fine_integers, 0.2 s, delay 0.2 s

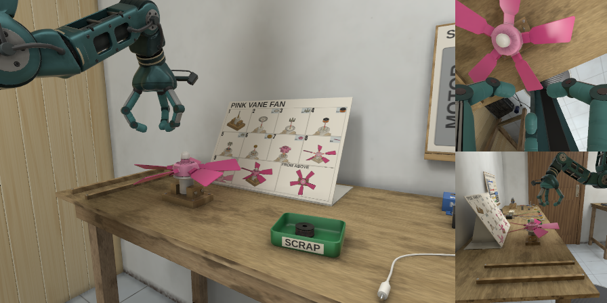R 258 268 979, 0 1 -100, -16 -99 -1, 50, tips 0 -34 138, 29 17 138, -29 17 138. Base. Camera 362 -414 1035, 8 98 -16, 100 -9 -3
25778,26768,97898,-31248,2515,-40,5011,0,-3351,13790,2860,1652,13781,-2903,1676,13783,0,0,0

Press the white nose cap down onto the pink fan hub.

25497,26371,97893,-31305,2508,3,5001,0,-3318,13830,2870,1660,13773,-2912,1684,13774,-14,0,0
